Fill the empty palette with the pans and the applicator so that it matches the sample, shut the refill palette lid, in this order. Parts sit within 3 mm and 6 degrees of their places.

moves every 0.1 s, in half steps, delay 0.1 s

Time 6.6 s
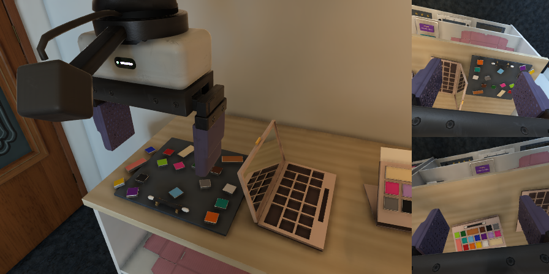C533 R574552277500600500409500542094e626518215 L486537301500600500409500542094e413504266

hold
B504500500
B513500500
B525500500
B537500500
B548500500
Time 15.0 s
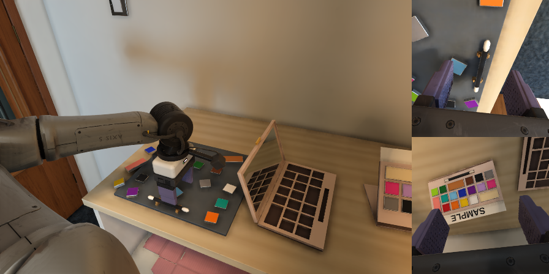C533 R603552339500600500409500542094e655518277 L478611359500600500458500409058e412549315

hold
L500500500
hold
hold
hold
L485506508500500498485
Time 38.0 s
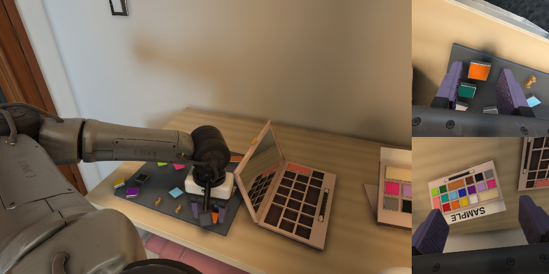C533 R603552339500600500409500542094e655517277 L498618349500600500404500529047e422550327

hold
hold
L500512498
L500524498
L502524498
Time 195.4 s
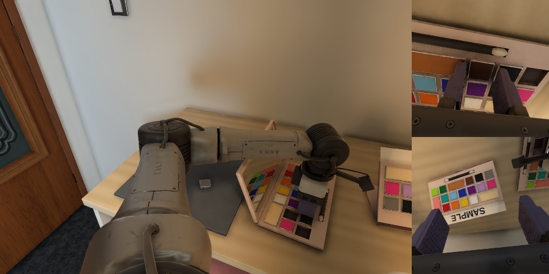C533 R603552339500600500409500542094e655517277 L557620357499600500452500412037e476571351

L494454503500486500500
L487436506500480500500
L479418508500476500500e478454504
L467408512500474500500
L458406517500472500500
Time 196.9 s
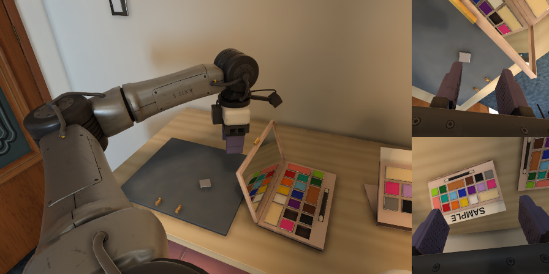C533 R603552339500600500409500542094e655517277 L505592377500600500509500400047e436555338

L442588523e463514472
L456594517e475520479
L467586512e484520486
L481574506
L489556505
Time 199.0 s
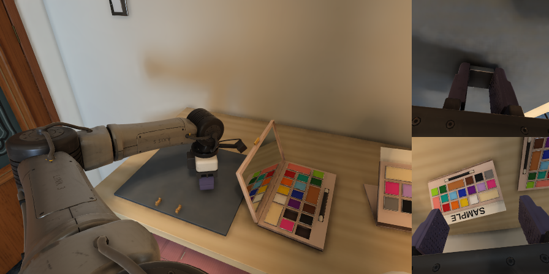C533 R603552339500600500409500542094e655517277 L495623381500600500510500400029e430563333

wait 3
L500486500
L500470498
L497458494500504500500
L494452487500506500500
L491440471500508500500
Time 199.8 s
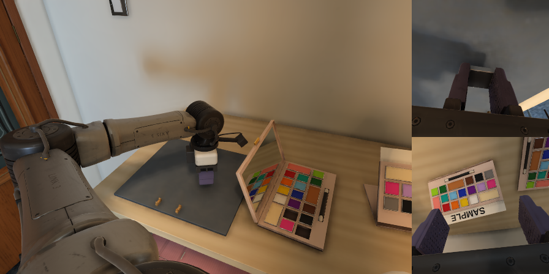C533 R603552339500600500409500542094e655517277 L495615379500600500507500400029e428561332

L485432455500512500500
L476438434500514500500
L472454413498514500500
L479476400498514500500
L492492394498516500500
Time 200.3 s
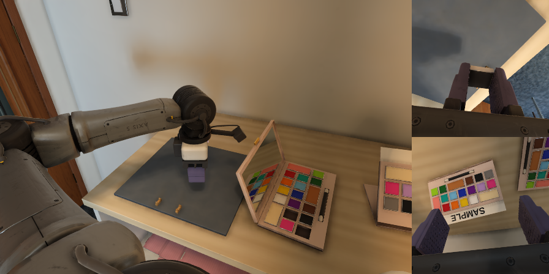C533 R603552339500600500409500542094e655517277 L489601360500600501495501400029e417555322

L523500399498516500500
L552502408498516500500
L576502423498514500500e539508546
L589502433500514500500
L596500443500516500500
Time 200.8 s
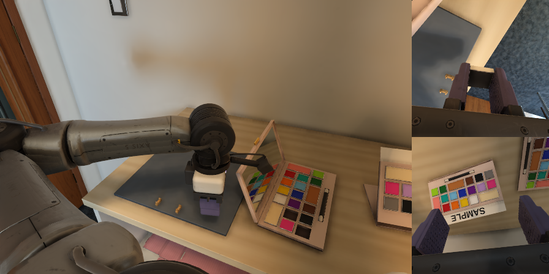C533 R603552339500600500409500542094e655517277 L503601337499600501481500402029e422556327

L601502450498516500500
L604502460498516498500
L606500474500514498500
L604500498500514500500
L601506523500516500500
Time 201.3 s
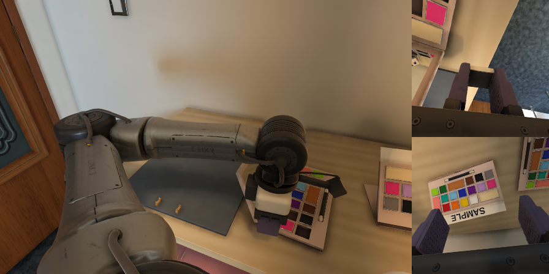C533 R603552339500600500409500542094e655517277 L531601329499600500467500405029e452562346

L591526542500516498500
L576548548500514498500e564518517
L553562538500514500500e545526507
L533562526502512500500e526528501
L518554516502510498500
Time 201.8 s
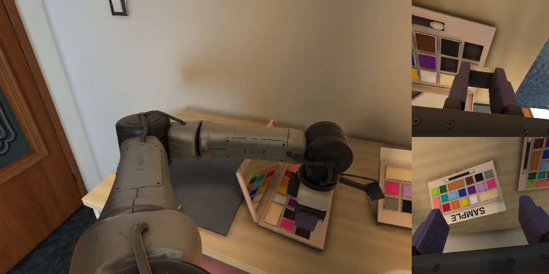C533 R603552339500600500409500542094e655517277 L549613339499600500455499411029e469568350

L509540511502508498500
L503524506500504500500
L500510502
L498504500
L498504500
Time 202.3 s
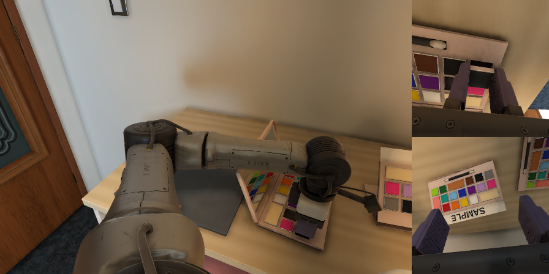C533 R603552339500600500409500542094e655517277 L550619340500600500452500412029e469571350

hold
L500502500
hold
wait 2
L500504500
L500508500
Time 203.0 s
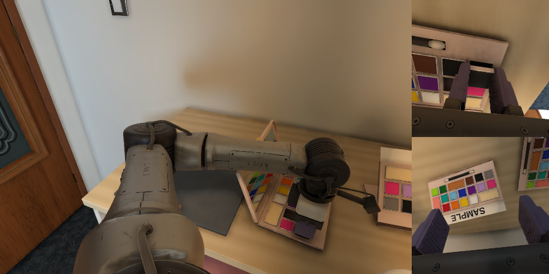C533 R603552339500600500409500542094e655517277 L550620340500600500452500412029e469572350

L500512500
L500514500
hold
hold
hold
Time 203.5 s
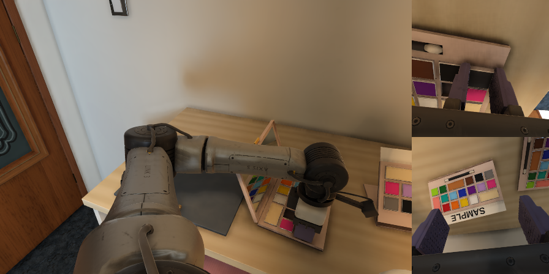C533 R603552339500600500409500542094e655517277 L550622340500600500452500412029e469573349

L500500500500500500510
L500500500500500500508
hold
hold
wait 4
L500488500
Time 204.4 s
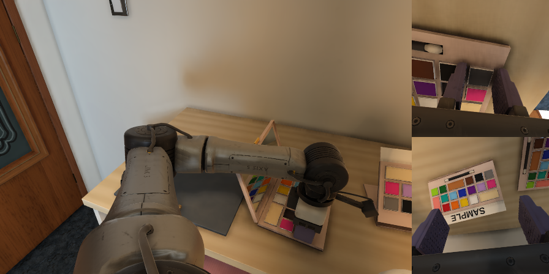C533 R603552339500600500409500542094e655517277 L550622340500600500452500412037e469573350

L500476500
L501466506
L499460512
L499444522
L496434533
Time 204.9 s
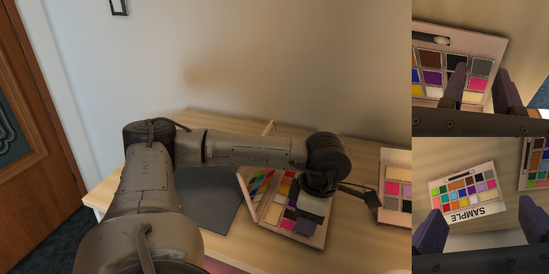C533 R603552339500600500409500542094e655517277 L550612342500600500452500412037e469568351

L495424545
L494422551
L490422557
L483428562
L471440568
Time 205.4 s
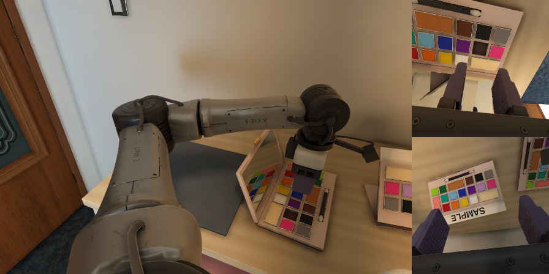C533 R603552339500600500409500542094e655517277 L548594355500600500452500412037e467557352

L462452571
L450468572
L442480573
L436492572
L435500570
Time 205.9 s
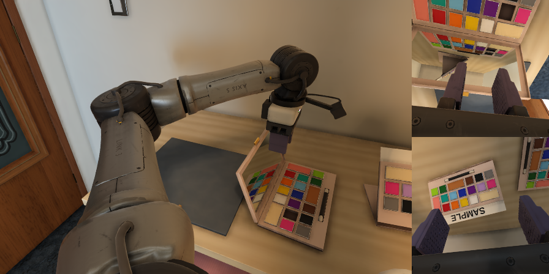C533 R603552339500600500409500542094e655517277 L536584374500600500452500412037e458553349

L440506557
L449508544
L459510531e477496491
L472510519
L487506510
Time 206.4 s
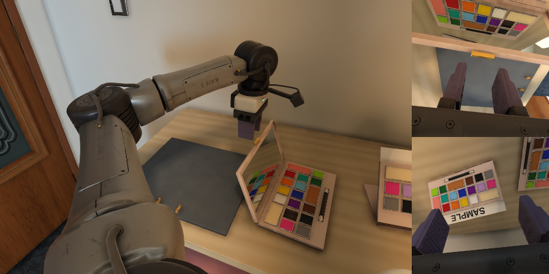C533 R603552339500600500409500542094e655517277 L522586387500600500452500412037e451552347

hold
hold
hold
L502508500
L504518498
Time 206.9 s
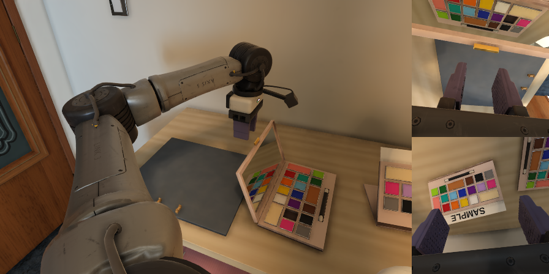C533 R603552339500600500409500542094e655517277 L521586387500600500452500412037e451553347

L509526493
L519526490
L528522485
L536514480
L540508477
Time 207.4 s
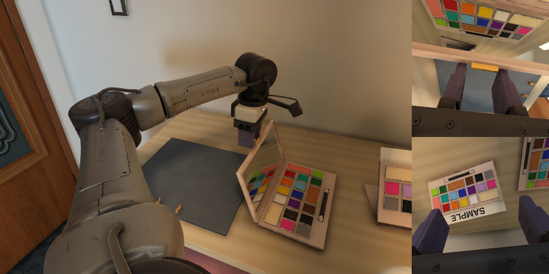C533 R603552339500600500409500542094e655517277 L526592385500600500452500412037e454556348

L542504477
L538500480
L530500482
L523500487
L511500493
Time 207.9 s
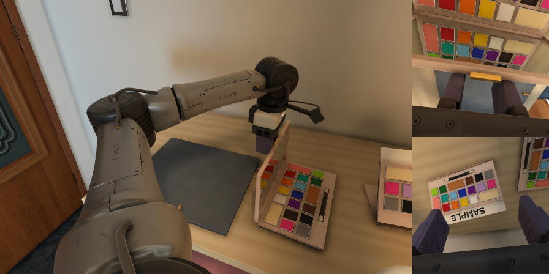C533 R603552339500600500409500542094e655517277 L535593379500600500452500412037e460556350

L492496503
L475490513
L468488518
L474490515
L485494510
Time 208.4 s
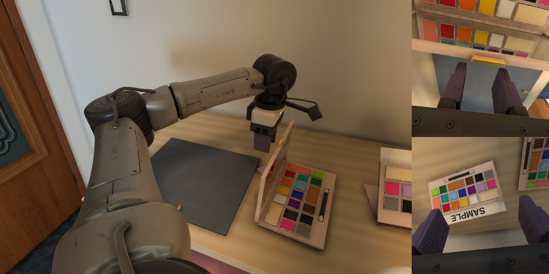C533 R603552339500600500409500542094e655517277 L531591382500600500452500412037e457555349

hold
hold
hold
L505514506495500489514
L510528513487498477500
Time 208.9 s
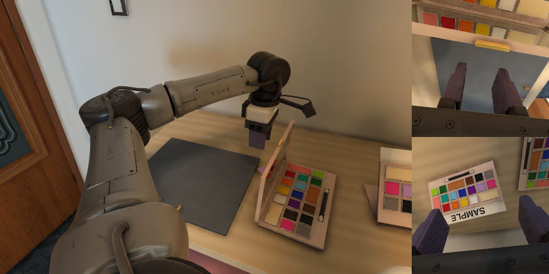C533 R603552339500600500409500542094e655517277 L530591383503600499452500412037e456556348

L510536519485498472500
L513540523484498468500
L515548528482496466500
L516554530482496464500
L517554526482496462500
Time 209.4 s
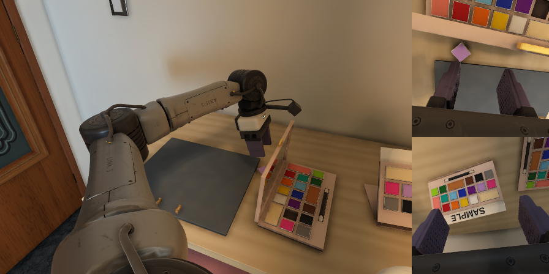C533 R603552339500600500409500542094e655517277 L534603389532593483454500411051e455565347

L515552522482496464500
L512548521482496464500
L512542519484496464500
L510532513486496467500
L507522509487498471500
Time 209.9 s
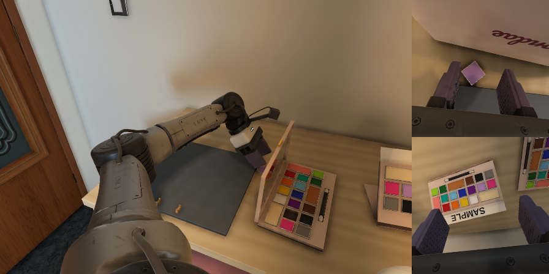C533 R603552339500600500409500542094e655517277 L537615395561574471457500409051e457577345

L505514506492498479500
L502508504494498487500
L502504502
L500502500498500498500
L500500500
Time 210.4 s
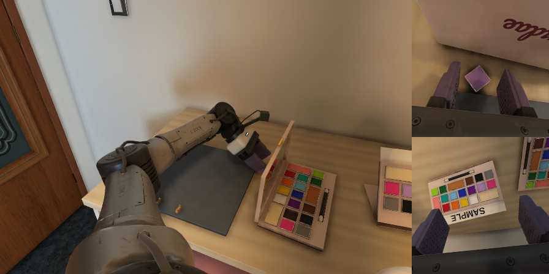C533 R603552339500600500409500542094e655517277 L538617396569564468458500409051e459581344

L500500500500500500500
L502502500
L508510497
L513518492
L513520492
L509518495
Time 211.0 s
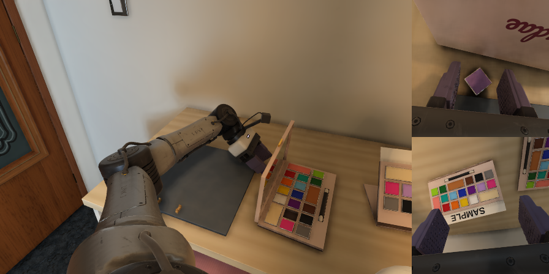C533 R603552339500600500409500542094e655517277 L540620394569564468458500409051e460583344

L506512497
L506506497500500500460
L504502500500500500460
L502502500500500500460
hold
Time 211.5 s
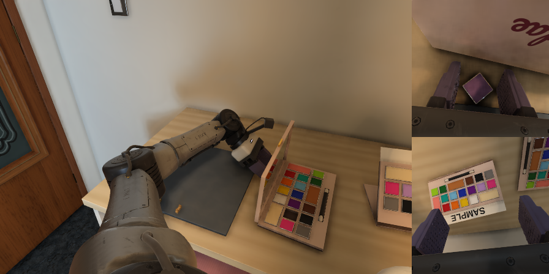C533 R603552339500600500409500542094e655517277 L541622394569564468458500409051e461583343

hold
hold
hold
L500500500500500500460
L500500500500500500490
L500500500500500500490
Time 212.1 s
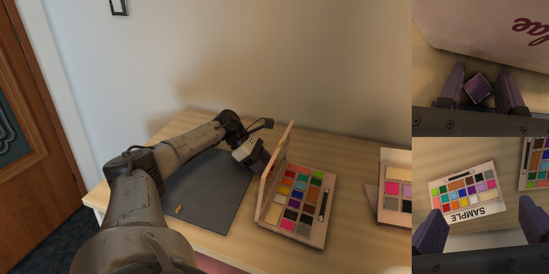C533 R603552339500600500409500542094e655517277 L542622394570564468458500409041e461584343

L500500500500500500490
hold
L500498500
L500488500
L500478500
L498468502e491480507
L494462503
L483454510
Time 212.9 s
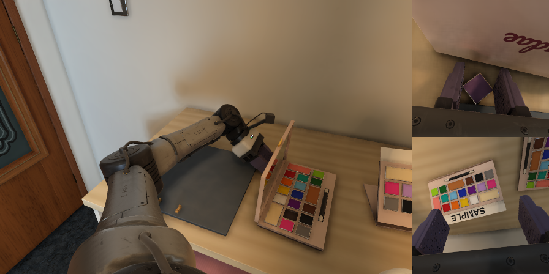C533 R603553339500600500409500542094e655517277 L541616394569565468458500409041e459580344

L470454520
L449472532
L438496537
L449524530
L470540518
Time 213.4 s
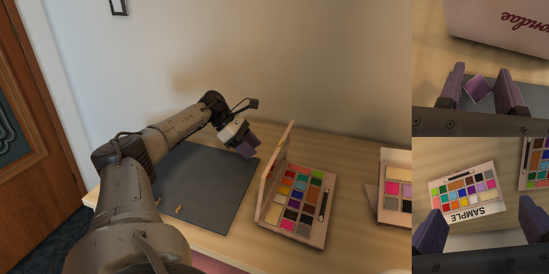C533 R603552339500600500409500542094e655517277 L529611402570564468458500409041e457577345

L487542508
L494532505
L498520502
L500512500
L500508500
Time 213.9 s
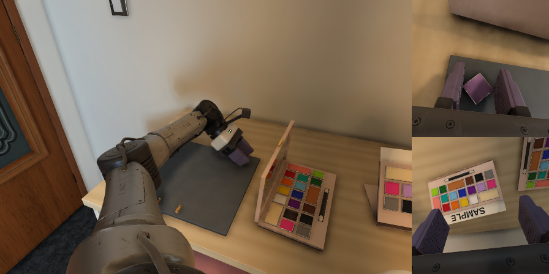C533 R603552339500600500409500542094e655517277 L527619403570564468458500409041e459580345

L500506500500500500510
L500504500
L500504500
hold
hold
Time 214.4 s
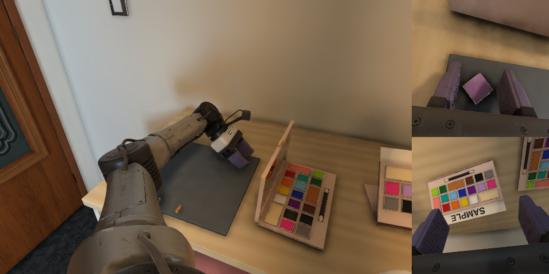C533 R603552339500600500409500542094e655517277 L527620403570564468458500409051e459580344

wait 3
L500488500
L500478500502498504496
L498484504508482519500
L497496506512464539500
L497502506514450555500
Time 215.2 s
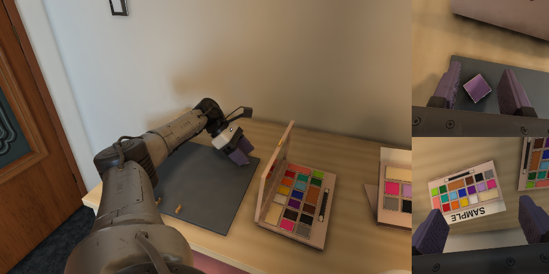C533 R603552339500600500409500542094e655517277 L527617403562576480471499404047e454576344

L497500508511444561500
L495498507505442564500
L492500503497440565500
L492500501493446559500
L492500501490454550500
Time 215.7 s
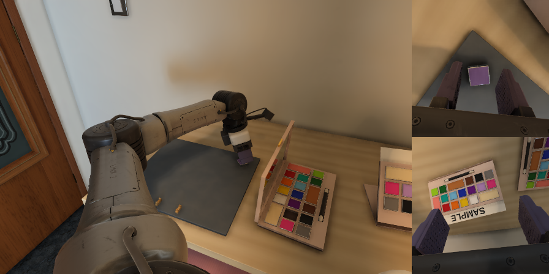C533 R603552339500600500409500542094e655517277 L525618405518598503518500402047e459566348

L494500499493472529500
L498500498497490512500
L498500498498498502500
hold
L500502500
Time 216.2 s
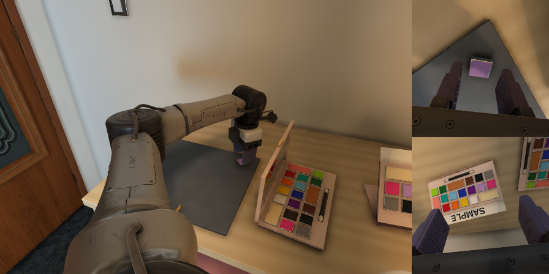C533 R603552339500600500409500542094e655517277 L524618404500600500535500406047e464564350

L502514500
L502526500
L502526500
L500518500500500500460
L500510500500500500460
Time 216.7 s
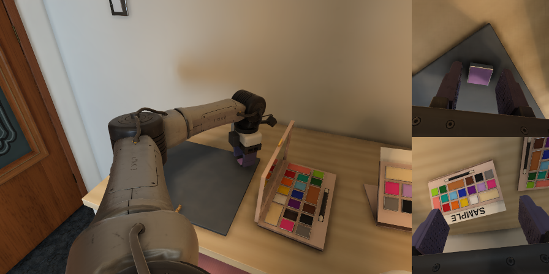C533 R603552339500600500409500542094e655517277 L525622405500600500535500406047e465567350

L500504500500500500460
hold
L500500500500500500460
hold
hold
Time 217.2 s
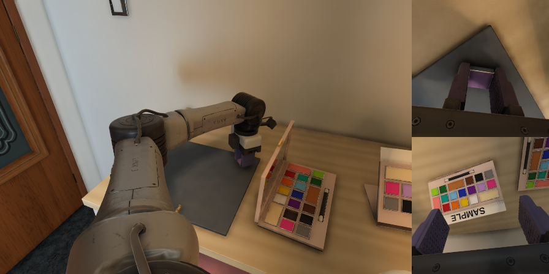C533 R603552339500600500409500542094e655517277 L524623405500600500535500406029e465567350

hold
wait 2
L500486500
L500470500
L497458494500502500500
L492454485500506500500
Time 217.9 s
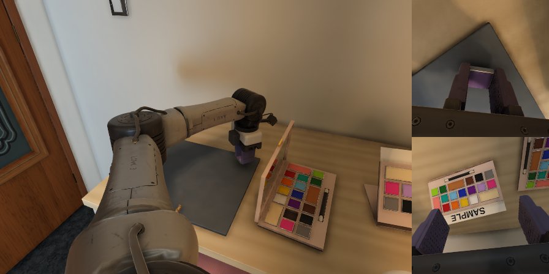C533 R603552339500600500409500542094e655517277 L524618404500600500534500406029e463565350

L482448468500510500500
L476442450500512500500
L466446431498514500500
L460456416498516500500
L455470406498516500500
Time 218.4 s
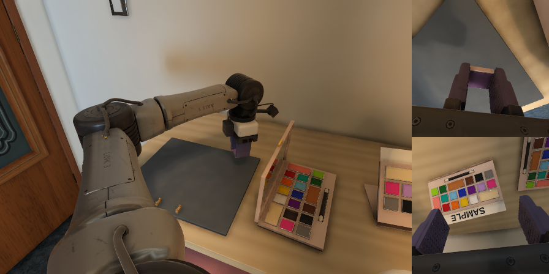C533 R603552339500600500409500542094e655517277 L517604389500600501523501403029e448559345

L455480404498518500500e425486460
L455490402498518500500e429486458
L456496400498518500500e433486455
L460500398498518500500
L470500397500518500500
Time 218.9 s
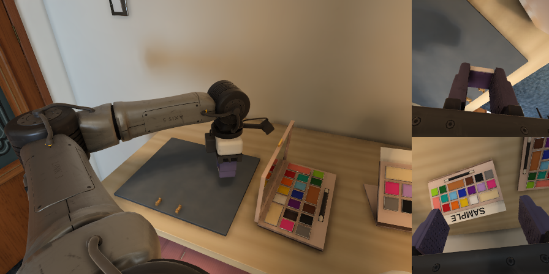C533 R603552339500600500409500542094e655517277 L506601363500600501507501400029e429555333

L488502395498516500500
L506502395498516500500
L529502400498518500500
L550502408498518500500
L572500421498518500500
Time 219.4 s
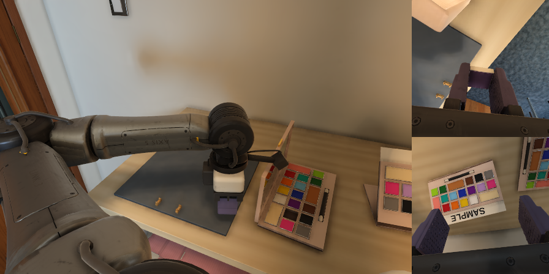C533 R603553339500600500409500542094e655517277 L509601336500600500491500400029e428557332

L585500436500518500500e590516564
L597502449500518498500e610514566
L598502463500516498500e617514559
L599500489500516500500e616512549
L593500522500518500500e599506535
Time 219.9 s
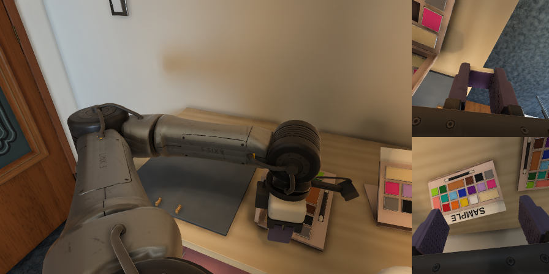C533 R603553339500600500409500542094e655517277 L534601325500600501475500403029e456560348

L567502561500518500500e554500518
L538510588500518498500e521496506
L521528596500518498500e502506500
L514546589500516500500
L510558567500514500500
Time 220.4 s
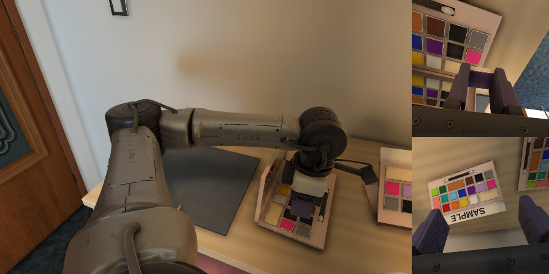C533 R603552339500600500409500542094e655517277 L547608347499600499458499409029e465562351

L505564546502512500500
L501552528502510498500
L500536516500508500500
L499522508500506500500
L500512504
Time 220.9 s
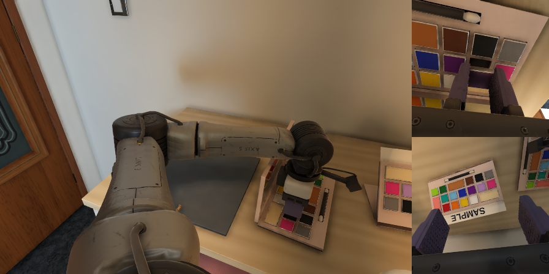C533 R603552339500600500409500542094e655517277 L547618352500600500452500412029e466567350

L498506500
L500504500
L500502500
hold
hold
L498506500
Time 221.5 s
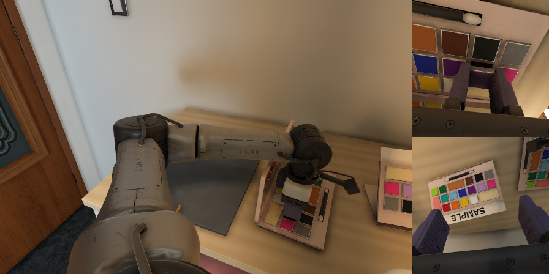C533 R603552339500600500409500542094e655517277 L547619352500600500451500413029e466568350

L498512500
L500514498
L500512500
L500508500
L500504500
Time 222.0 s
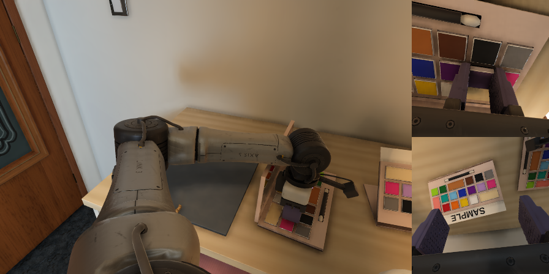C533 R603552339500600500409500542094e655517277 L547622352500600500451500413029e465569349

hold
hold
L500500500500500500510
L500500500500500500508
hold
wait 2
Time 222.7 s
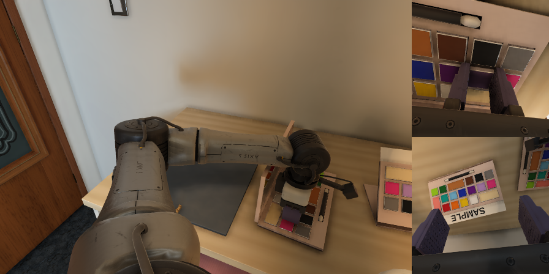C533 R603552339500600500409500542094e655517277 L547623352500600500451500413038e466569349

hold
hold
hold
L500488500
L500474500
L500462504
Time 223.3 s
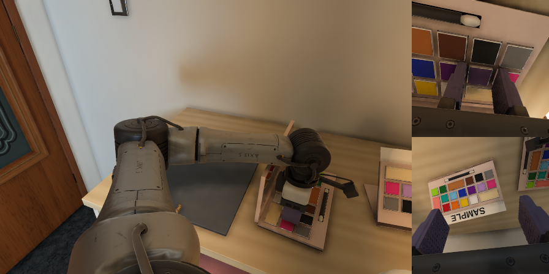C533 R603552339500600500409500542094e655517277 L547619352500600500452500413037e465568350

L503454508
L506436513
L508420519
L509406529
L508402535
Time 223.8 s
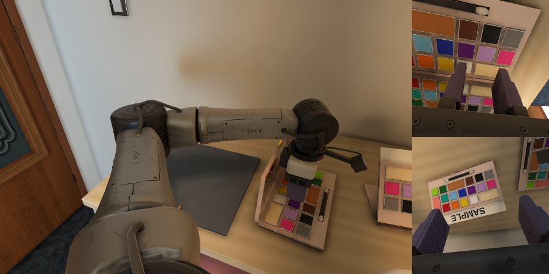C533 R603552339500600500409500542094e655517277 L548601356500600500451500413037e467560351

L501402544
L490412553
L467438566e484462498
L448464574
L439490567
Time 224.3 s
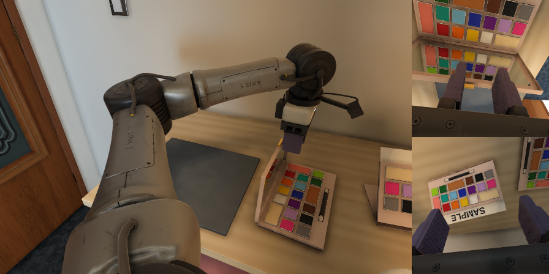C533 R603552339500600500409500542094e655517277 L543582372500600500451500413037e465549351

L446504552
L458512535
L468510522
L485508510
L496502502
